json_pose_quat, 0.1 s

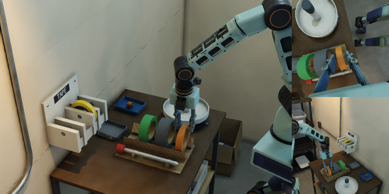R 365 201 129, 5 -16 -99, -96 -27 0, 39. Base. Camera -394 1351 1176, 53 -64 -56, -77 -63 -1
{"arm": {"position": [0.365, 0.201, 0.129], "rotation": [0.050, 0.793, -0.603, 0.070], "gripper": 0.039}, "base": [0.000, 0.000, 0.000]}

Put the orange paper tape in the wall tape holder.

{"arm": {"position": [0.365, 0.200, 0.125], "rotation": [0.048, 0.793, -0.603, 0.070]}}
